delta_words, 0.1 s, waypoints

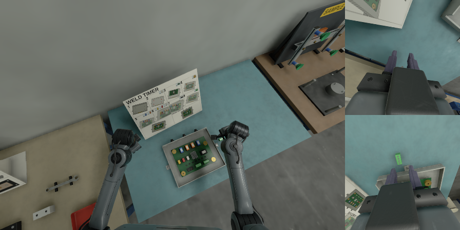R 287 799 156, 0 100 -1, 35 0 -94, 35. L -203 777 121, 0 100 0, 65 0 -76, 32. Base. Camera 1714, 0 93 36, 100 0 0

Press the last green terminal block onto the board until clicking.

R right 9 down 7 away 9 ccw 2 L right 1 near 1 tipaway 0 B500500500
